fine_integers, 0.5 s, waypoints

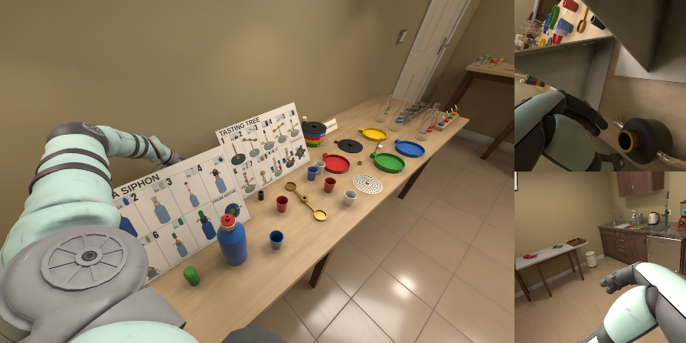R 500 -576 618, 80 24 -56, 29 -96 1, 81, tips 13 -10 103, 18 89 104, 3 90 105. L 429 647 91, 11 32 -94, -76 64 12, 33, tips 13 -18 104, 17 -62 105, 3 -64 105. Base. Head 34 38. Camera 97 50 646, 61 44 -66, 56 -83 -4
50030,-57618,61849,-26331,-3978,-14088,8060,1263,-1036,10329,1783,8900,10427,340,8964,10528,42894,64728,9084,-11819,26300,3578,3283,1295,-1781,10404,1726,-6240,10470,349,-6407,10470,0,0,0,6005,6704

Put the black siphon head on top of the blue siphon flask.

49997,-57619,61867,-26323,-3964,-14085,8060,1258,-1031,10331,1785,8896,10429,337,8960,10529,42891,64766,6074,-11791,26275,3635,3773,1290,-1413,10445,1728,-6499,10520,347,-6437,10520,-3,0,-2,6003,6704
